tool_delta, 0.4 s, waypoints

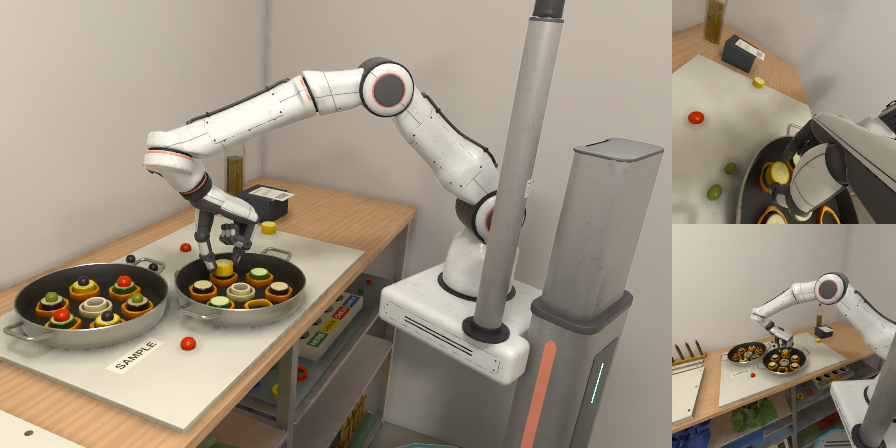R -203 532 1134, -1 100 1, 72 0 69, 20, tips 21 38 176, 22 95 178, 9 64 89, -14 61 80, -31 59 72. Base. Camera 599, 3 35 93, 100 -8 0

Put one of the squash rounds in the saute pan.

R499500515500500500485t500504499i500496499m500500500r500500500l501500500 B500500500
